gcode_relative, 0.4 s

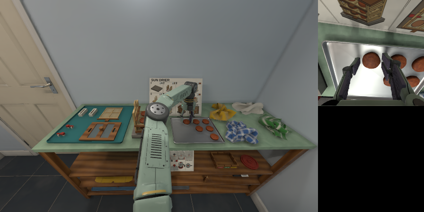R 841 -218 28, -12 -1 -99, 8 -100 0, 57. Base. Camera 245 -2 542, 84 -2 -55, -2 -100 0

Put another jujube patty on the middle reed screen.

G91 G1 X-0.1 Y0.1 Z0.5 A0.0 B0.0 C0.0 S43.7
